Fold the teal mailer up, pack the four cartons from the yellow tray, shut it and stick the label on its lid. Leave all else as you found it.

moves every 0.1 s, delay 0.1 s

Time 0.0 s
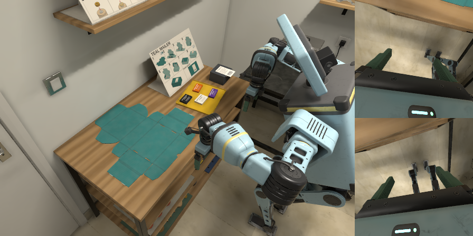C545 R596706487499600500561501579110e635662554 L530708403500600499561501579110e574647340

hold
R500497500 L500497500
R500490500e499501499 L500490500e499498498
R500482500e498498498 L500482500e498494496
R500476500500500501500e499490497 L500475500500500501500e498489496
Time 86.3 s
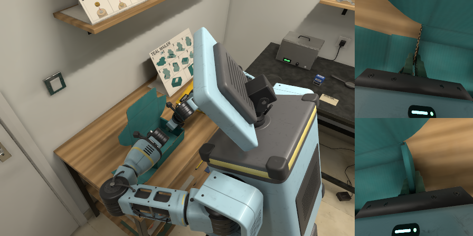C545 R487739475460588527557501582009e571672501 L454738425455588518557513581007e452677345

L499504500499500501497
L500508500e501500503
L499513498
L498516497
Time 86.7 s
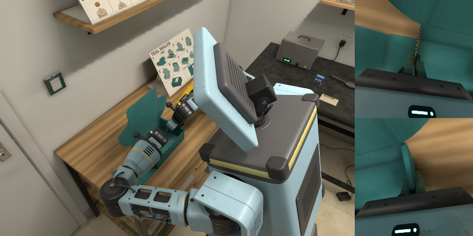C545 R487739475460588527557500582009e571672501 L455738426455587521557510581005e452677345

L497521497495500500500
L497524497494500500507
L496526496493500500507
L496526495
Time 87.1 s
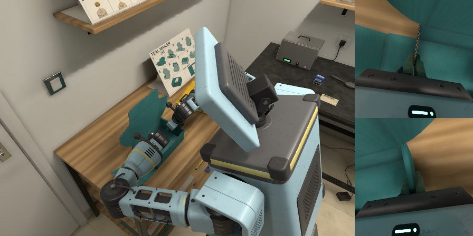C545 R487739475460588527557500582009e571672501 L455739426455586523558509581005e452678344

hold
L496523495494499501507
hold
L497514497
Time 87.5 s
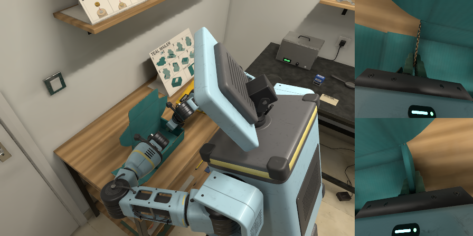C545 R487739475460588527557500582009e571672501 L455742426455587521558510581007e452679345

hold
hold
L497513497496499501514
hold
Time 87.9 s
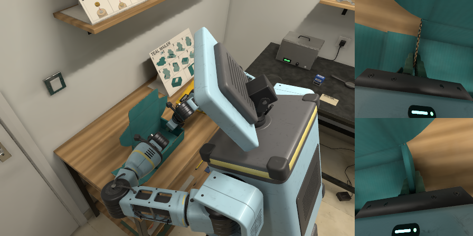C545 R487739475460588527557500582009e571672501 L455743425455587520558511581014e452679345

hold
hold
hold
hold
